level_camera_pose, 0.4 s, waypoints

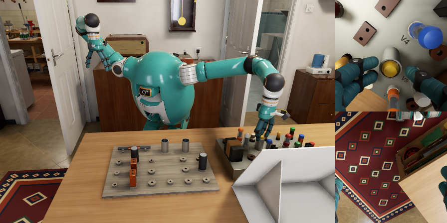R -379 295 1233, 0 100 0, 89 0 -46, 126, tips 0 -75 146, 12 74 147, -12 74 147. L 395 489 834, -1 100 5, -72 3 -69, 36, tips 0 27 145, 12 -25 146, -12 -26 146. Base. Camera 610, 0 41 91, 100 0 0
R405574558500600500589500454126t500500500i500500500m500500500 L599622458499600505428503431036t500500500i500500500m500500500 B500500500

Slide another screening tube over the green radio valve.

L586611460499600505430503429038t500501500i500498500m500499500
